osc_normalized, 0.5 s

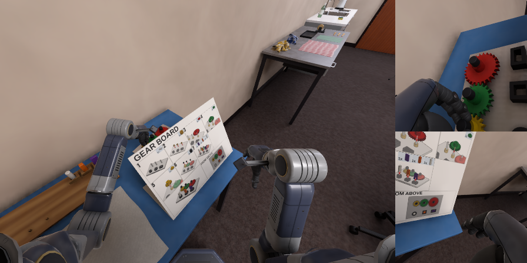R 387 -181 1010, 0 0 -100, 100 0 0, 96, tips 15 -12 123, 21 106 124, 4 106 125, -13 107 122, -28 104 102. L 591 260 906, -1 1 -100, -100 -8 1, 10, tips 15 -35 124, 24 -57 125, 7 -62 125, -10 -43 56, -22 -42 51. Base. Head 0 46. Camera 115 1 1477, 69 0 -72, 0 -100 0

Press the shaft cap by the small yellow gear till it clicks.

[-0.002, 0.000, 0.001, 0.000, 0.000, 0.000, -1.00, 0.000, 0.000, 0.000, 0.000, 0.000, 0.000, 0.000, 0.000, 0.000, 0.000, 0.000, 0.000, 0.000, 0.000, 0.000, 0.000, 0.000, -0.013, 0.000, 0.000, 0.000, 0.58, 0.001, 0.145, 0.041, 0.009, -0.073, 0.015, 0.003, -0.101, 0.030, 0.000, 0.000, 0.000, 0.000, 0.000, 0.000, 0.000, 0.000, 0.000, 0.000, 0.000]
